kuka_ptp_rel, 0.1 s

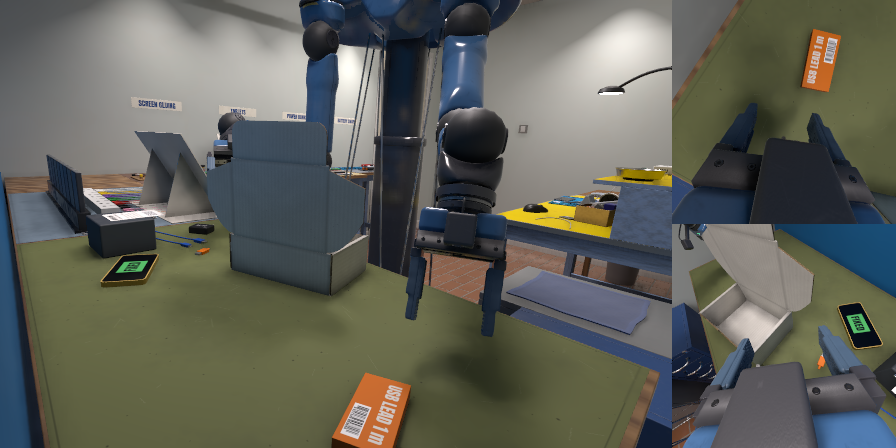R joints 19 -6 120 50 -82 -56, 504 -182 171, 61 60 -53, 70 -71 1, 94. L joints 12 37 57 3 -70 -6, 728 345 75, 41 4 -91, 11 -99 0, 73. Torso joints 695. Base. Camera 1130 396 272, -87 -44 -23, -46 89 4

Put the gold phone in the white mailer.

R: PTP_REL {A1 -0.11, A2 0.02, A3 -0.02, A4 -0.09, A5 0.06, A6 0.07}
L: PTP_REL {A1 0.04, A2 0.10, A3 -0.25, A4 0.05, A5 0.12, A6 -0.05}
SET_base({forward 4.4, left -1.0, turn_left 0.02})
